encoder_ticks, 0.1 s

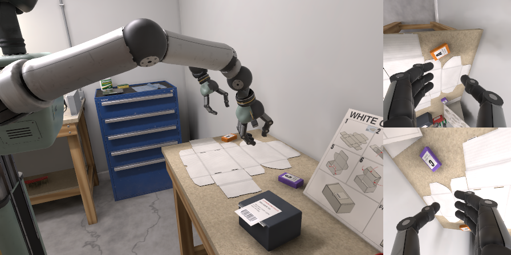R joints 110 21 -126 64 -48 19 -22, 772 -177 1024, 37 15 -92, -90 30 -31, 28, tips 0 -23 143, 23 23 146, 0 23 146, -23 23 146. L joints 97 24 -100 43 -62 17 -71, 802 219 1028, 36 -28 -89, 92 -6 39, 54, tips 0 37 145, 23 -35 147, 0 -35 147, -23 -35 147. Torso joints 752. Base. Camera 315 -934 1367, 26 91 -33, 95 -30 -7
3299,2284,614,2778,1497,2266,1796,28,0,-23,143,23,23,146,0,23,146,-23,23,146,3153,2318,907,2540,1339,2244,1238,54,0,37,145,23,-35,147,0,-35,147,-23,-35,147,752,0,0,2048

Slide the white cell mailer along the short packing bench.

3249,2277,618,2737,1518,2253,1774,37,0,-28,145,23,27,146,0,27,146,-23,27,146,3119,2313,904,2529,1371,2237,1233,55,0,38,145,23,-35,146,0,-35,146,-23,-35,146,752,0,0,2048
